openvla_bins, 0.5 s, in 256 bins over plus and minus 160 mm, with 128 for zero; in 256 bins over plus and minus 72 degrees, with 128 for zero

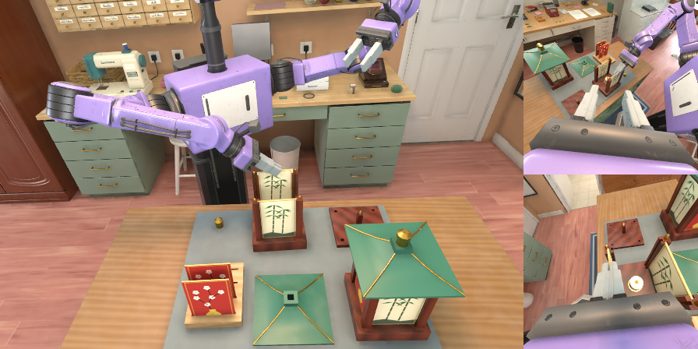R 38 -13 889, 81 45 38, 3 61 -79, 2. L 249 -295 845, -60 80 -7, -65 -43 63, 44. Base. Camera 733, -7 -79 -61

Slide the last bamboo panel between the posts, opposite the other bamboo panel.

128 131 129 128 128 128 0 128 128 128 128 128 128 119 128 128 128
